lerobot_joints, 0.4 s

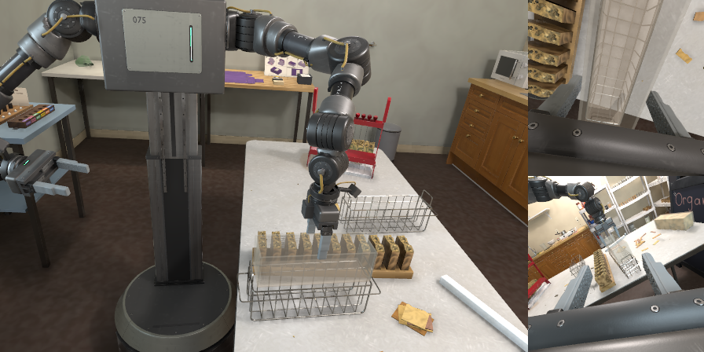R joints 15 49 -29 105 -34 27 55, 483 -182 344, 30 95 -5, 92 -30 -24, 70. L joints 88 37 -120 74 -59 6 -141, 574 384 213, 0 0 -100, 100 0 0, 90. Torso joints 897. Base. Camera 1277 106 750, -88 17 -44, 15 99 7
{"right_j1.pos": 15.2, "right_j2.pos": 48.7, "right_j3.pos": -29.4, "right_j4.pos": 104.6, "right_j5.pos": -34.1, "right_j6.pos": 27.5, "right_j7.pos": 54.6, "right_grip.pos": 63, "left_j1.pos": 87.5, "left_j2.pos": 37.3, "left_j3.pos": -119.8, "left_j4.pos": 74.0, "left_j5.pos": -59.5, "left_j6.pos": 6.4, "left_j7.pos": -141.2, "left_grip.pos": 82, "t1.pos": 897.0, "forward.pos": 0.0, "left.pos": 0.0, "turn_left.pos": 0.0}

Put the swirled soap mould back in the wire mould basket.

{"right_j1.pos": 15.2, "right_j2.pos": 48.7, "right_j3.pos": -29.4, "right_j4.pos": 104.6, "right_j5.pos": -34.0, "right_j6.pos": 27.5, "right_j7.pos": 54.5, "right_grip.pos": 63, "left_j1.pos": 86.5, "left_j2.pos": 36.9, "left_j3.pos": -119.9, "left_j4.pos": 73.0, "left_j5.pos": -58.5, "left_j6.pos": 6.2, "left_j7.pos": -141.5, "left_grip.pos": 71, "t1.pos": 897.1, "forward.pos": -0.1, "left.pos": 0.0, "turn_left.pos": 0.0}
